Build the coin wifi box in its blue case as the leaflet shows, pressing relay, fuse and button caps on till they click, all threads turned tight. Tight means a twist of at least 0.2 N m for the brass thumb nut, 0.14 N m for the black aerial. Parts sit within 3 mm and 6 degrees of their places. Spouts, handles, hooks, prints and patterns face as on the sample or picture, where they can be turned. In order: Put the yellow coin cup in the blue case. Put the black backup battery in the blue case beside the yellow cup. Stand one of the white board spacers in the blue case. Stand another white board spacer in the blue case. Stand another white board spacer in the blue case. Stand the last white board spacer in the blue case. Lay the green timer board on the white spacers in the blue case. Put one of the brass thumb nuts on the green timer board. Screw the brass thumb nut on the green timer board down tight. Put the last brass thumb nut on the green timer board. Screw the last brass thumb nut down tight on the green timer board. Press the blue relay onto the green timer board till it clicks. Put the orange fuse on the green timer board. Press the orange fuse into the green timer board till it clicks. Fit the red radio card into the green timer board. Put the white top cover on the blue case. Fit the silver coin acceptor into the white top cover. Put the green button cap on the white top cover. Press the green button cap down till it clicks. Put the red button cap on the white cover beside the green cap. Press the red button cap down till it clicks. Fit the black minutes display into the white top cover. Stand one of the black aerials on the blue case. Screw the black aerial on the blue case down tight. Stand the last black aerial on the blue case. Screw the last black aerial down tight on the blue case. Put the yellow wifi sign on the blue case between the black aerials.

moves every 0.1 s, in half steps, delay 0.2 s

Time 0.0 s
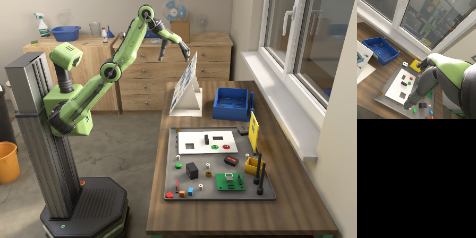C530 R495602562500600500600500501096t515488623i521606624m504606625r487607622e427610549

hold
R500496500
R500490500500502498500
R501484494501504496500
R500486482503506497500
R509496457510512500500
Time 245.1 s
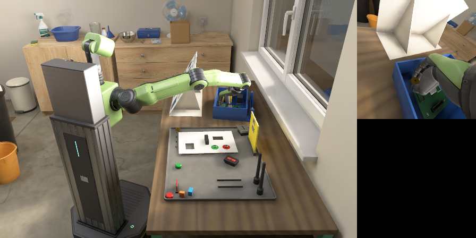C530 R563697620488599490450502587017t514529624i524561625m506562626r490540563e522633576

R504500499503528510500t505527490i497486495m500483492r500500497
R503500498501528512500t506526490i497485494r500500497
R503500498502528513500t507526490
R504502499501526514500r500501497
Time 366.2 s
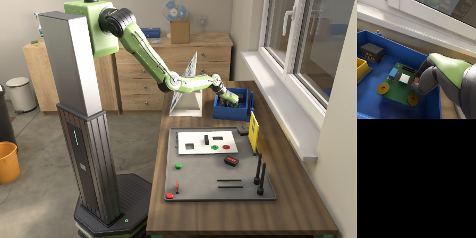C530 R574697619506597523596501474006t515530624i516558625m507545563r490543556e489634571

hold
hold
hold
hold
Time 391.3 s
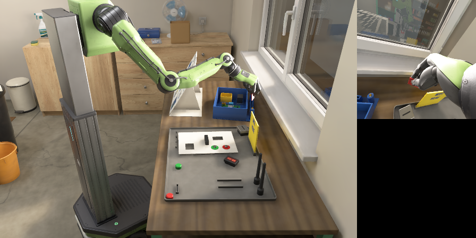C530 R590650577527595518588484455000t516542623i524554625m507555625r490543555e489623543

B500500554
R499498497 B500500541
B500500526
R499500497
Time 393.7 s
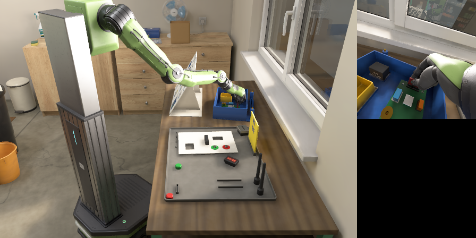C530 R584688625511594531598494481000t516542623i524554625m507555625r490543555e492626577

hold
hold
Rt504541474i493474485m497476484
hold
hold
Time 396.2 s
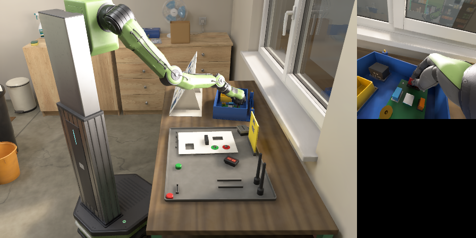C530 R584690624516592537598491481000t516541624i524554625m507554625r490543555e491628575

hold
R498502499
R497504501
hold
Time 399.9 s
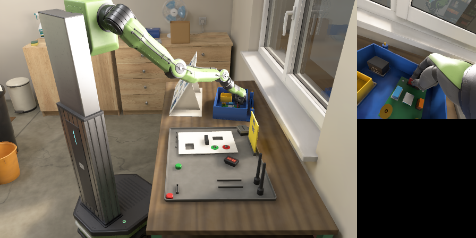C530 R585691625504597524598500482000t516540624i524553625m507554624r490543555e496622584

hold
hold
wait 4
R503500502502502501500
R504500505502504504500
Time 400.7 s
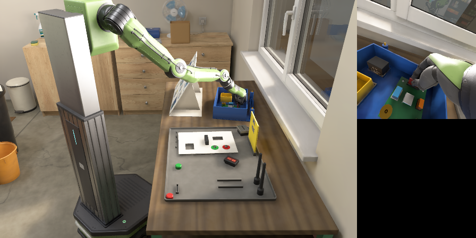C530 R585691625504597524598500482000t516540624i524553625m506554624r490543555e496622584

R504500505
R502500504502502501500
R502500501504500498500
R500500500506500494500t505542473m498478485
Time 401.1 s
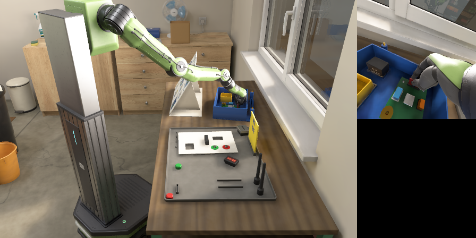C530 R585691626503597524598502480000t516540624i524553625m506553624r490543555e497621585

R498502499507500493500
R497504498508500491500
R498504496507500493500
R499504497506500494500
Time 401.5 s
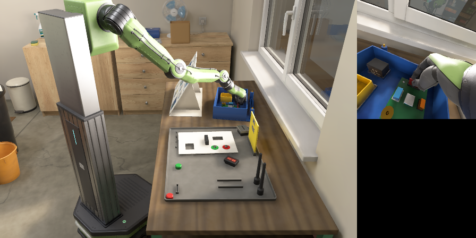C530 R585691625506596528598499480000t515540624i524553625m506553624r490543555e496622583

hold
R500504500
R501504498
R501506498
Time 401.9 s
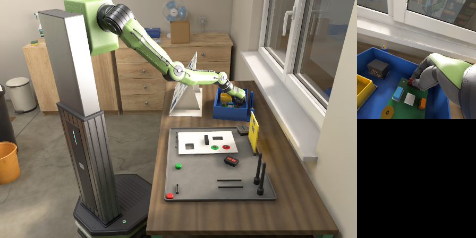C530 R585691625509595531598497480000t515540624i524553625m506554624r490543555e494625581

hold
hold
hold
hold
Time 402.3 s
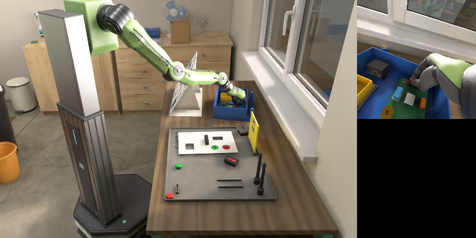C530 R585691625510595531598497480000t515540624i524553625m506554624r490543555e494624581

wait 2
R501510498
R500518500
R500522500
R500524500
R501522498
R498518499499500502500
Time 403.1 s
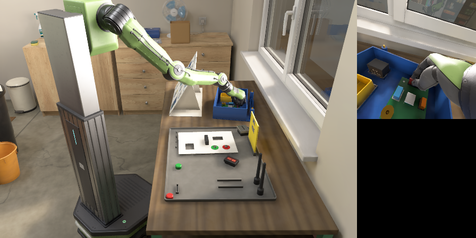C530 R585692625510594531598497480000t516540624i524553625m506553624r490543555e495624582

R500514500t507545470i494477488m499479487
R501510498
R500504500
R500500500
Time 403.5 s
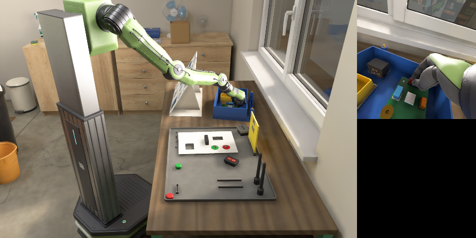C530 R585693625510594532598497480000t516540624i524553625m506553624r490543555e495624582

R500500500
hold
Ri493476486m499478485
hold
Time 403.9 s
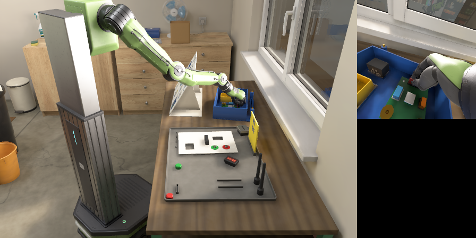C530 R585693625509595531598497480000t516541624i524553625m506554625r490543555e494624581

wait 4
R502500501
hold
R503500499
hold
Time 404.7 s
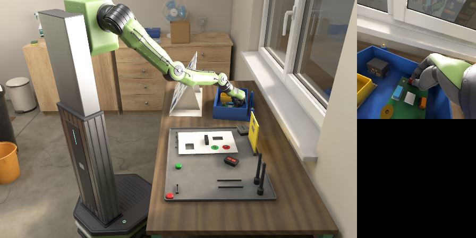C530 R585693625509595531598497480000t516541624i524553625m506554624r490543555e494624581

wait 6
R503500499
R504500501
R506500499
hold
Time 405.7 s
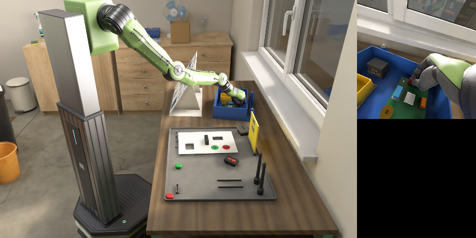C530 R585693625509595531598497480000t516541624i524553625m506554624r490543555e494624582

hold
hold
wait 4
R506500499501500498500t503525489i496487495m500488494
Rt500501500i500499500m500499500
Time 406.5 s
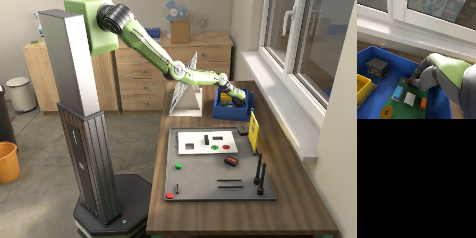C530 R585693625509595531598497480000t516541624i524553625m506554624r490543555e495624582

R503500499t500499500i500501500m499501500
Rt500498500i501502500m499503500
Rt500498499i500503499m499503499
hold
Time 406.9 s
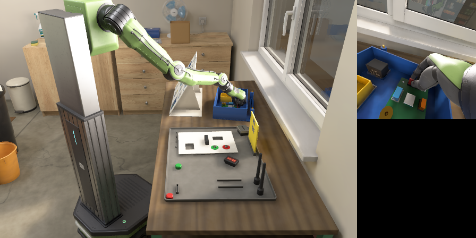C530 R585692625510595531598497480002t516538625i525555626m506555625r490543555e495624582

R501500498m500501500
hold
hold
hold
Rt500501500
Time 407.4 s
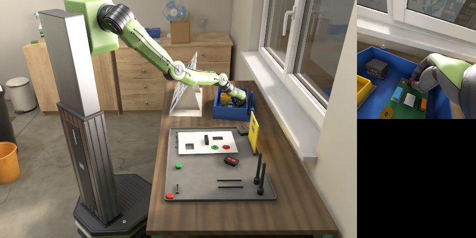C530 R585692625510595531598497480007t516535624i525557625m506558625r490543555e495624582

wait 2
R500484500
R500466500498502499500
R504446493497504498500
R507436483495504497500t500495500i500506500m500505500r500498503
R504442455494506494500t500490500i500511500m500510500r500499505
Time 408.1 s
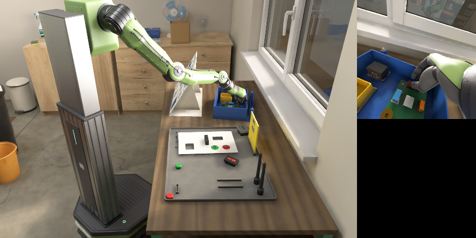C530 R586688625510595530598496479006t516536624i525557625m506558625r490543555e494625580

R494458426492506490500m500510501r500499505
R482480408493504488500t499494501i499506501r500499506
R474498403493502488500r500499505
R465512404492498490500r500499504
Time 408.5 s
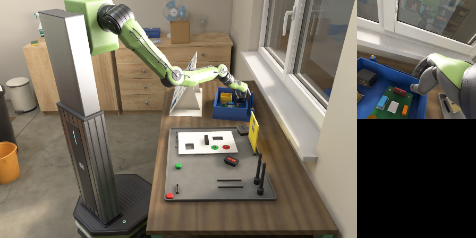C530 R586677613517595525596489475025t516527624i524567625m506567625r490542561e492627568

R460518413494496491500t500499500
R457520423494494494500r500499501
R460518437496492495500
R466514453497492498500
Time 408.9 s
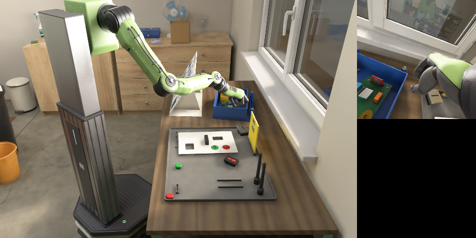C530 R579679593523595521596481477028t515525625i524569626m506568626r490541565e486627547

R473510468498494499500
R484506484498496499500
hold
hold
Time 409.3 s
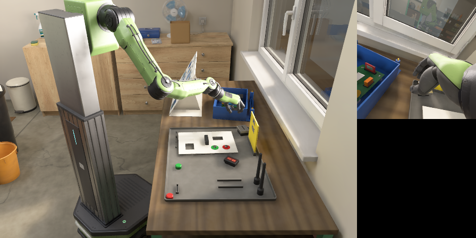C530 R572682584524595521596479483028t515525625i524569626m506568626r490540566e481624533

hold
B500500495
B500500481
B500500464
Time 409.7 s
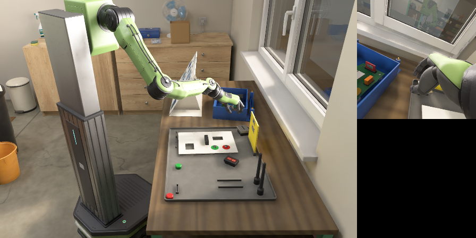C530 R572682584524595520596479483028t515525625i524569626m506568626r490540566e481624532

R499500497 B500500454
R499500495 B500500459
R499500497 B500500476
hold
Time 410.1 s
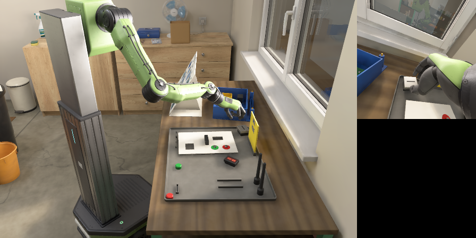C530 R571682566526595518594479473028t515525625i524569626m506568626r490540566e476624525

R501500507
hold
hold
hold
